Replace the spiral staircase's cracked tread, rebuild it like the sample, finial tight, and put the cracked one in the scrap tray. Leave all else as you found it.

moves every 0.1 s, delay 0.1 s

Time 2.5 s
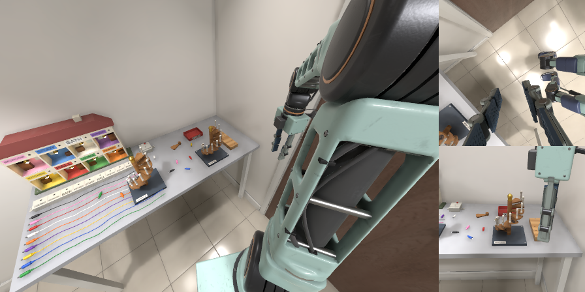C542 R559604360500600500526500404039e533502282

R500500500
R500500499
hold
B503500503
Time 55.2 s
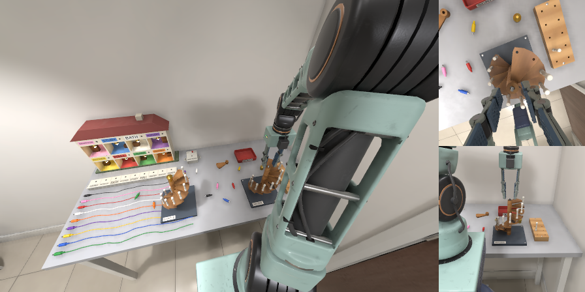C542 R554622360500600500599500511036e534504289

R501505501499500500500
R502509501
R501511501
R500510500
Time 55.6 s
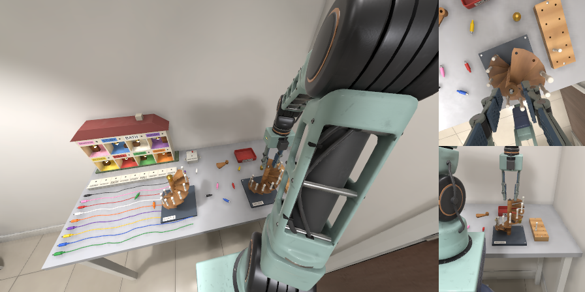C542 R554625361500600499599500511036e534505291

R500506500
hold
hold
R500500500500500500464
hold
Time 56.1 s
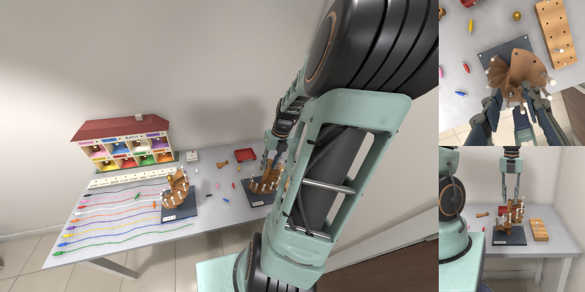C542 R554627361500600499599500511036e535505292

hold
hold
hold
hold
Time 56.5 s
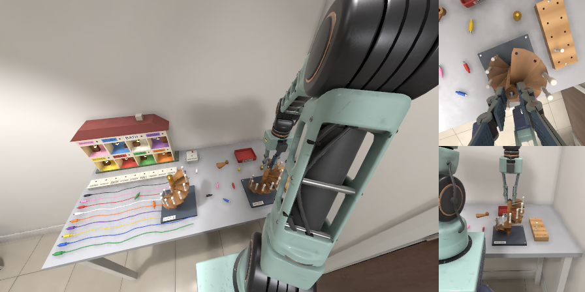C542 R554627361499600499599501511020e535505293

hold
hold
R501491500
R501482500
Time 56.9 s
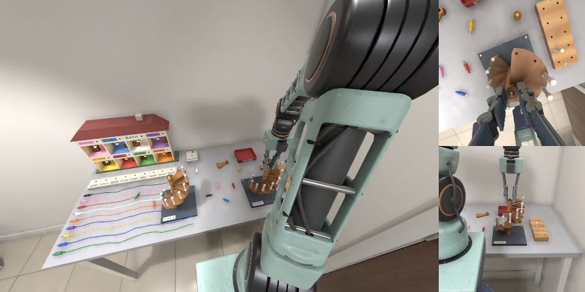C542 R554627361499600499599501511020e535505292

R501472501
R499469502
R497472508500500500500
R495482513
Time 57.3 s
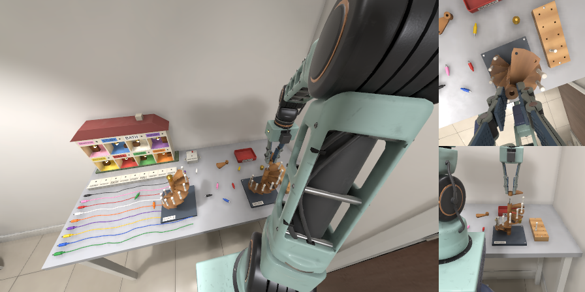C542 R554615362500600500599500511020e533504287

R494500520
R493517526500501500500
R492532528
R491540527501501500500
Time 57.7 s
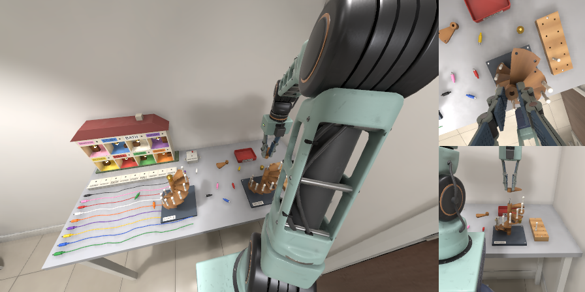C542 R551617371500600499599501510020e534506293

R492545525
R493545523502501500500
R494548520
R495548518
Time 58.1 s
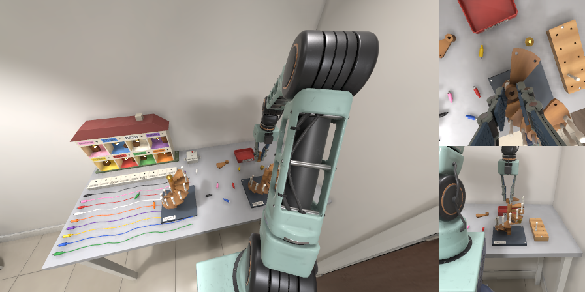C542 R548636381499600500600501509020e536513309

R496549516
R496549514502501500500
R498547510
R499542507
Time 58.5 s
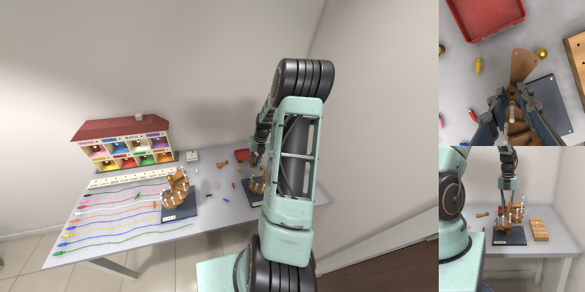C542 R546658388499600501600501508020e537524324

R499531504
R499520501501501500500
R500509500
R500503500
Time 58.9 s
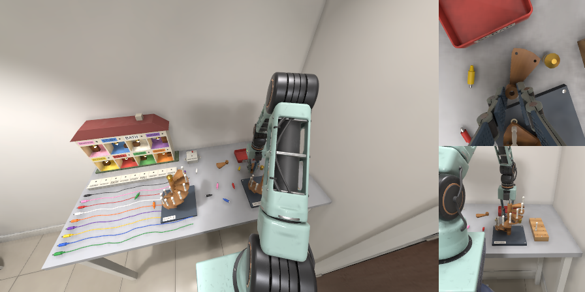C542 R546670389500600502600500507020e538532331

R500500500
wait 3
R500504500
R499508500500501500500
R499510500
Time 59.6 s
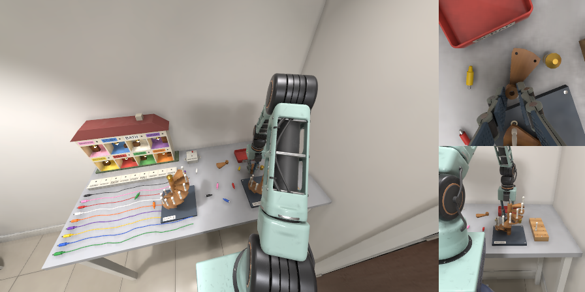C542 R546671389499600502600500507020e538533332

R500508500500501500500
hold
R500502500
hold
hold
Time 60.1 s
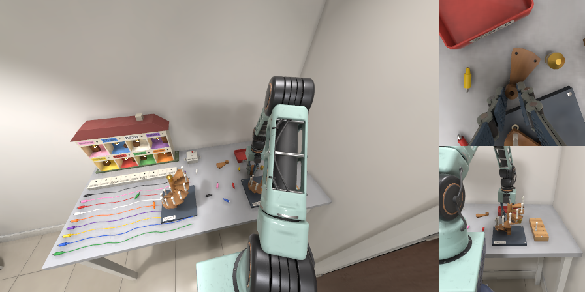C542 R545674389500600502600500506020e538535334

R500501500500500500516
R500500500
R500499500
hold
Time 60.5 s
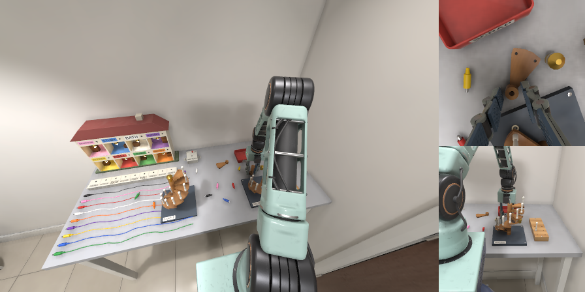C542 R545674389500600502600500506036e538535333

hold
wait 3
R500491500
R501480499500502500488
R503468497500504500500
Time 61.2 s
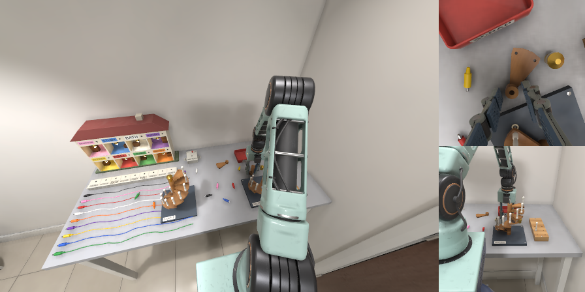C542 R545672389500600502600500506036e538534332

R505460494500505500500
R508452491499506500500
R511450489499506500500
R513450487499506500500
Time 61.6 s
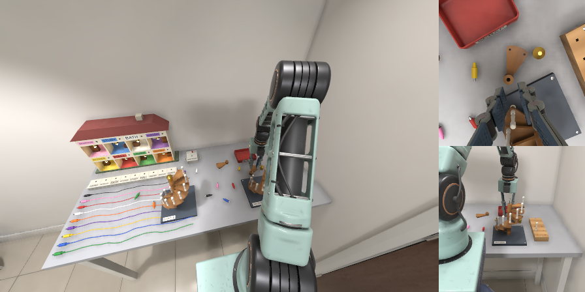C542 R548655387500600502600500498024e537524323

R514452485499506500500
R516453483499507500500
R518454481499507500500
R520456479499506500500
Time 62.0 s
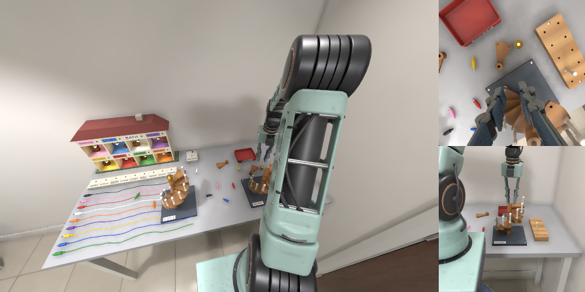C542 R554634381500600501599500489024e536514309

R523460476498506500500
R525471474498506501500
R524483475499505501500
R519497480499504500500
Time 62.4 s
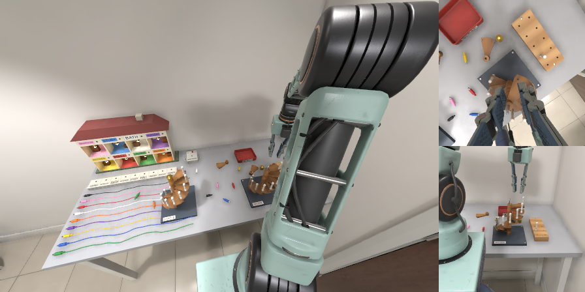C542 R563617371499600500598501480024e536507297

R513507487499503499500
R506508494
hold
R500500500500500500500
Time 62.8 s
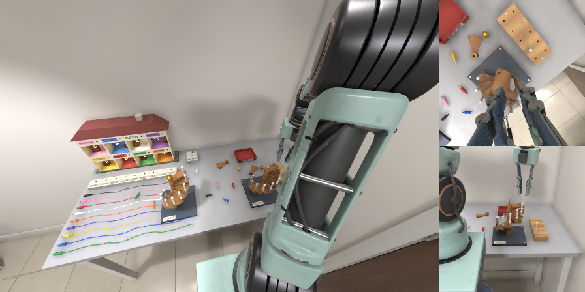C542 R569618364500600500597500475024e537506294

hold
R500501500
R500506500
R500513501
R500515501
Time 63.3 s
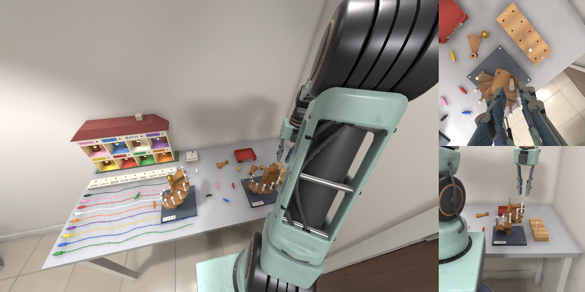C542 R569619364500600500597500475024e537506295

R499514500
R499508500
R500503500
hold
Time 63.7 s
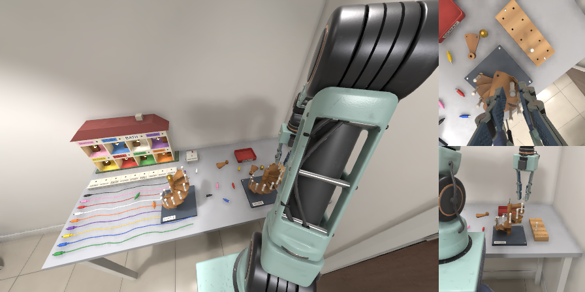C542 R569624364499600499597500475024e538508297

hold
R500500500500500500476
hold
hold
hold
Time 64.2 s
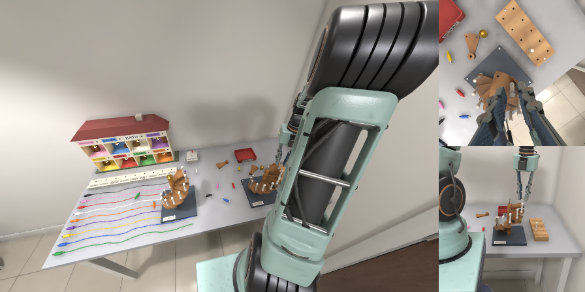C542 R569624364499600500597500475016e538508297

hold
hold
hold
hold
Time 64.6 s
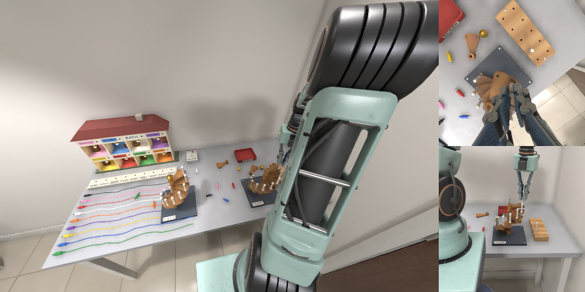C542 R569624364499600500597500475008e538508297

R500491500
R500482500
R501475500
R502475500
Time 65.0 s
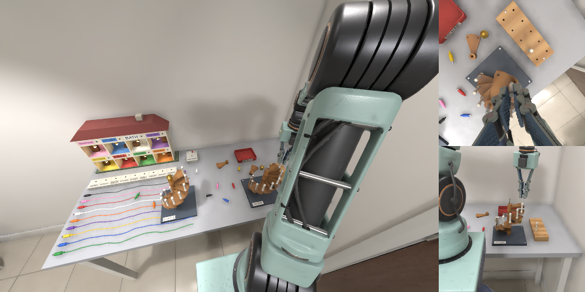C542 R569621364500600500597500475008e537507295

R506484499
R511497498
R515513498
R517526498
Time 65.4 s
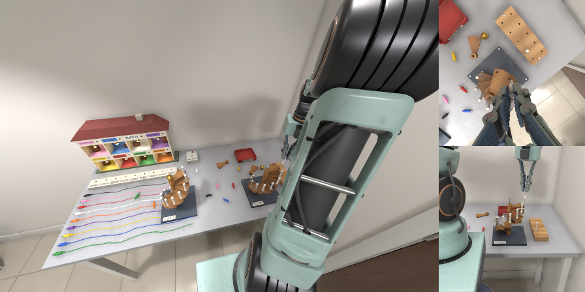C542 R572614364499600500597500475008e537506293

R519537498
R521544497e519512519
R521547497
R521546496
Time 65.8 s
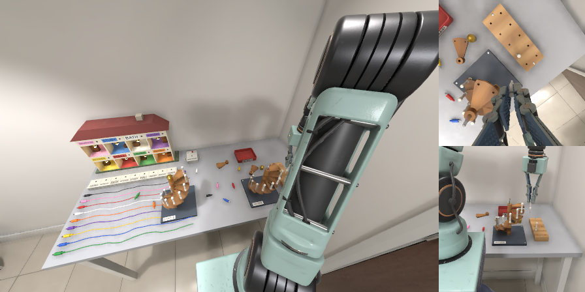C542 R580628363499600499597501475008e543510301

R519541497
R517537497
R513527498
R509518499
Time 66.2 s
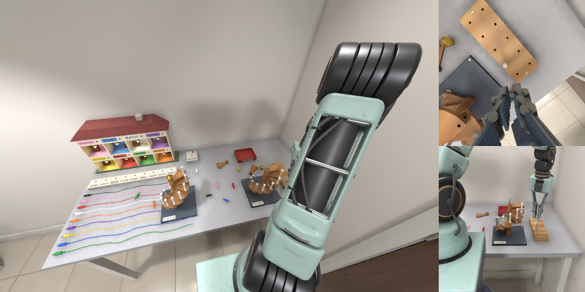C542 R588647362499600499597501475008e552517309

R505509499
hold
hold
R500499500
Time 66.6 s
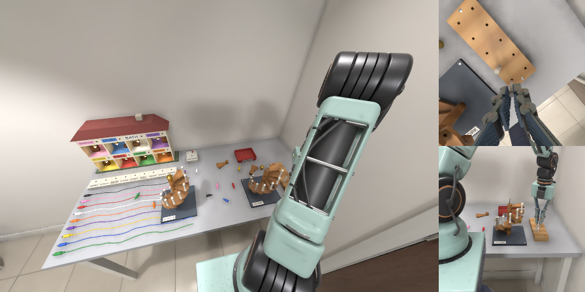C542 R591652361499600500597500475008e554520312

hold
hold
R500505500
R500510499501500500500
R500511499
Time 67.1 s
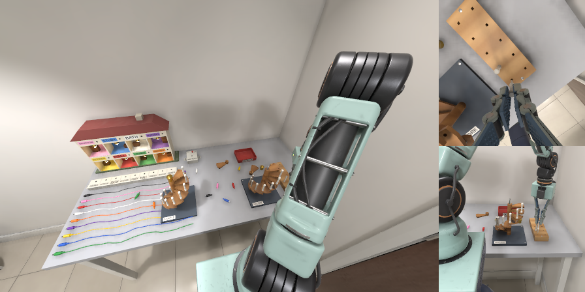C542 R591653362500600500597500475008e555520312

R500508500
R500505500
hold
hold
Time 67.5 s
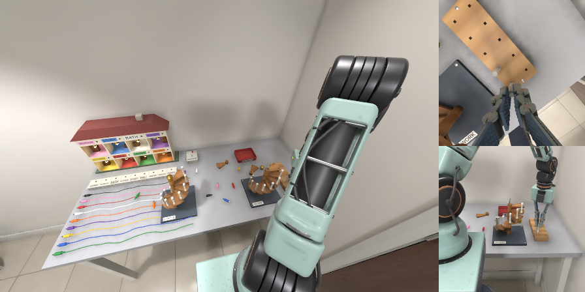C542 R591656361500600500597501475008e556521313

hold
R500504500
R500508500
R500510500
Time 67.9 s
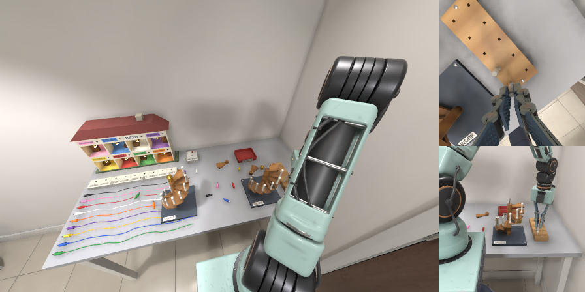C542 R591658361500600500597501475008e556522314

R500508500
R500505500
hold
hold
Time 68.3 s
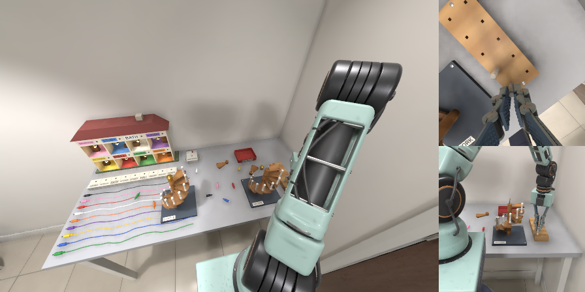C542 R591661361500600500597501475008e557523315

hold
R500500500500500500516
hold
hold
hold
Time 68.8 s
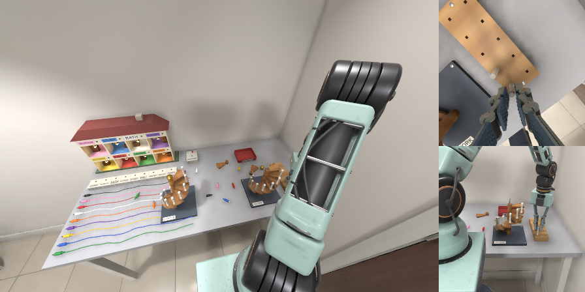C542 R591661361500600500597501475019e557524315

hold
hold
hold
hold
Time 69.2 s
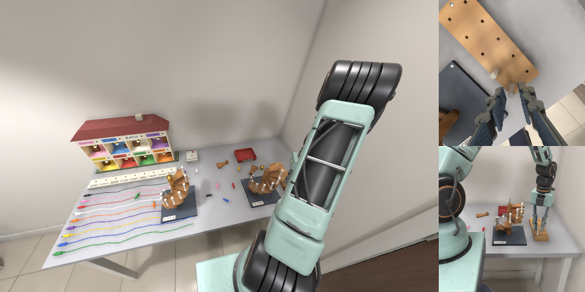C542 R591661361500600500597501475024e557524315

R500491500
R499482500500501500500
R498470500500502500500
R496463500500503500512
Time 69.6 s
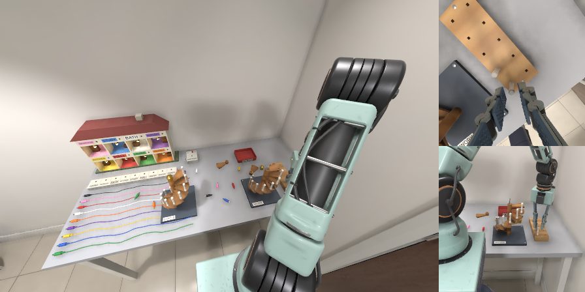C542 R591657361500600501597501475024e556522313

R491457500500504500500
R486454500499504500500
R481454500499504500500
R476457500499504500500
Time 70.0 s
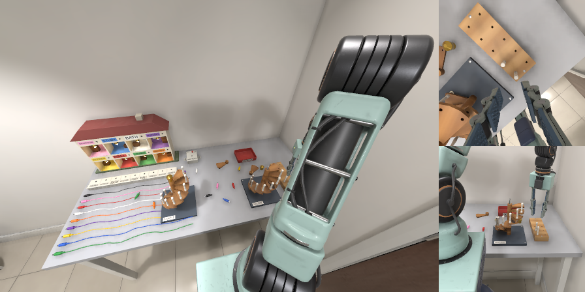C542 R587639361500600501595500470036e548513305

R470461500500504501500
R466465500500504501500
R461470500499505500500
R457477500499504500500
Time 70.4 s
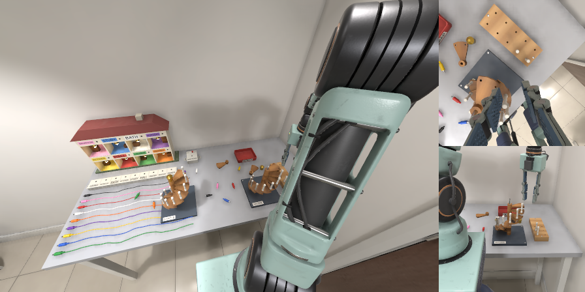C542 R575621361500600501593501464036e539507294

R458489500499504501500
R463502500500504501500
R476517500
R488526501500501500500
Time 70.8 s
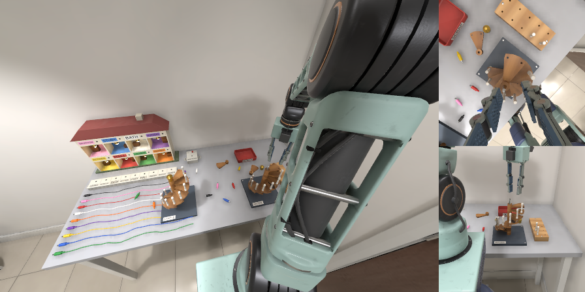C542 R557616361500600500591500458036e533504288

R496526501
R499519500
R500509500
hold
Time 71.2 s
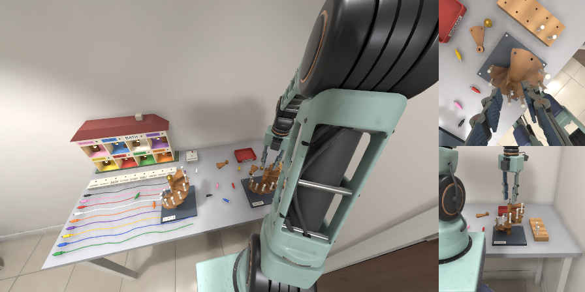C542 R554626361500600500590500457036e533505292

hold
R500500500
R500501500
R500505500
R500509499
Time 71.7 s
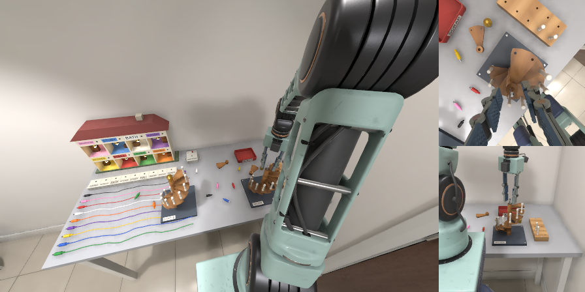C542 R554627361500600500590500457036e533505292

R500511499
R500510500
R500506500
hold
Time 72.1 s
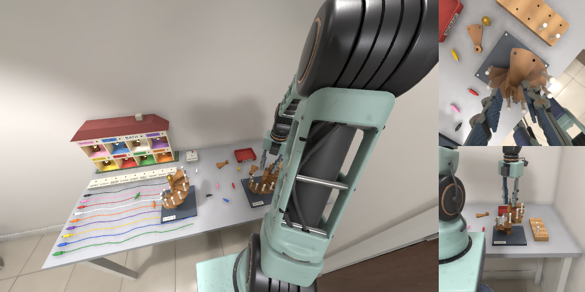C542 R554631360500600500590500457036e534506295

hold
R500500500500501501464
hold
R500500500500500500500
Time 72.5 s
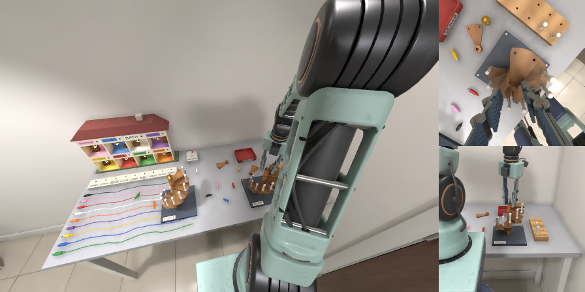C542 R554631360499600500590501456030e534506295

hold
hold
hold
hold
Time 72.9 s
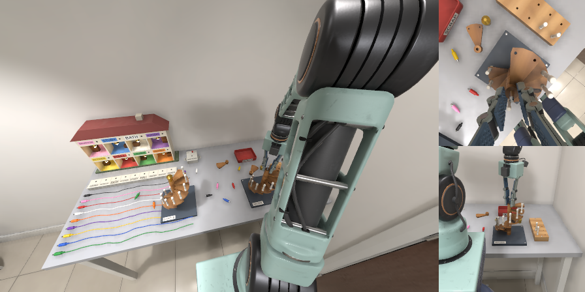C542 R554631360499600500590501456020e534506295

hold
R500491500
R500481500
R500473500
R500469500
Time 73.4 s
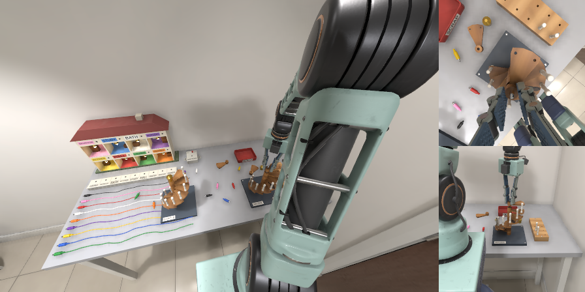C542 R554627361499600500590501457020e533505293

R498463502
R493459504
R483461509
R473468514499501500500
